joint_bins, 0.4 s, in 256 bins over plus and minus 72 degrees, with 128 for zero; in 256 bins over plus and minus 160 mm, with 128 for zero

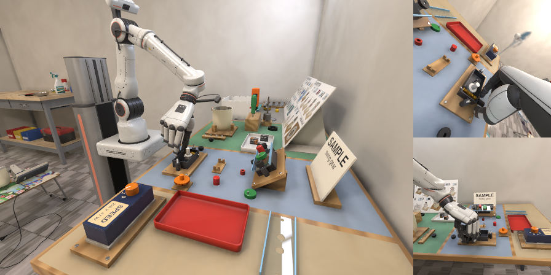R joints 8 3 124 -64 76 83, 446 -188 36, -14 0 -99, -3 -100 0, 15, tips 21 41 177, 21 92 178, 9 63 103, -14 57 92, -31 57 82. Torso joints 391. Base. Camera 775 -805 340, -31 89 -34, 95 32 -3

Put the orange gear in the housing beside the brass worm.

128 127 127 128 130 125 43 128 123 128 129 133 128 127 128 129 128 128 128 129 127 129 128 128 128 128
